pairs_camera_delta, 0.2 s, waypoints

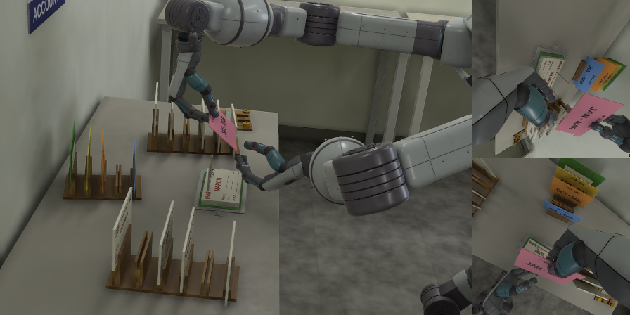R -65 -108 1857, 64 71 30, -77 56 30, 0, tips 17 51 153, 29 66 155, 8 67 154. L 26 -9 1898, -71 -55 44, 42 -83 -35, 22, tips 21 -37 153, 29 -79 154, 5 -80 155. Base. Camera 907, 8 -90 -42

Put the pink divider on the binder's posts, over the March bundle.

R: position x=+0 y=+0 z=+1 thumb thumb_x=+8 thumb_y=+35 thumb_z=-16 index index_x=-1 index_y=-18 index_z=-8 middle middle_x=-1 middle_y=-17 middle_z=-9 | L: position x=-6 y=-11 z=-4 rotation rx=+0.9 ry=-4.4 rz=+9.6 grip=+1 thumb thumb_x=+0 thumb_y=+0 thumb_z=+0 middle middle_x=+0 middle_y=+0 middle_z=+0 | base forward=+0 left=+0 turn_left=+0.0
